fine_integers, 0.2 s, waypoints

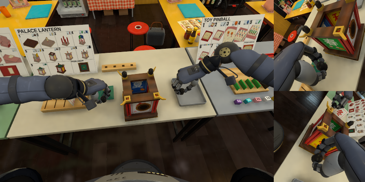R 458 -207 195, -1 0 -100, -8 100 0, 18, tips 15 30 124, 24 63 125, 6 62 125, -10 43 56, -22 42 51. L 420 152 188, 0 0 -100, -82 58 0, 17, tips 16 -31 124, 24 -65 125, 7 -63 125, -11 -43 56, -22 -42 50. Base. Head 0 56. Camera 121 0 693, 56 0 -83, 0 -100 0
45779,-20671,19523,1288,-31312,5,1763,1523,2985,12377,2379,6296,12476,597,6201,12518,-1035,4259,5581,-2188,4206,5081,41983,15201,18839,-14413,27890,-35,1739,1558,-3136,12374,2388,-6498,12492,661,-6253,12462,-1050,-4305,5561,-2219,-4202,5047,0,0,0,-19,9784

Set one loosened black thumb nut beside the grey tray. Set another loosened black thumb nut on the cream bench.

45900,-20674,14409,1359,-31344,27,302,1686,4157,12074,2277,5690,12285,643,5776,12288,-1050,4226,5591,-2133,4163,5101,42000,15298,13826,-14462,27865,-60,244,1653,-4185,12067,2254,-5953,12319,646,-5844,12299,-1025,-4247,5570,-2177,-4201,5038,1,-2,-2,-23,9783
